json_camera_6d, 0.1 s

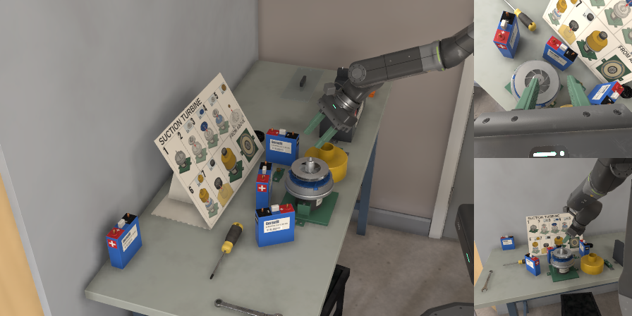R 212 -57 1665, -59 71 38, -45 -69 57, 46. Camera 1129, -3 -82 -57
{"arm": {"position": [0.212, -0.057, 1.665], "rotation": [-0.663, -0.162, -0.731, -0.454, -0.689, 0.565], "gripper": 0.046}}

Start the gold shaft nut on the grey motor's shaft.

{"arm": {"position": [0.205, -0.065, 1.680], "rotation": [-0.510, 0.083, -0.856, -0.654, -0.684, 0.324], "gripper": 0.046}}
